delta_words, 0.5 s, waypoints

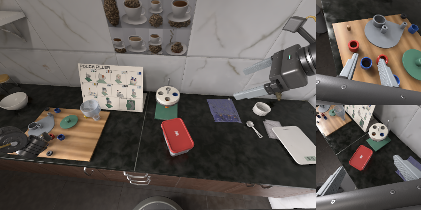R 255 242 303, -50 77 40, 54 -9 84, 110. L -622 636 304, -61 67 43, 58 0 82, 46. Base. Camera 708, 0 75 66, 100 0 0

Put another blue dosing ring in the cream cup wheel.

R right 0 L left 8 down 29 away 6 tipaway 0 B500500500
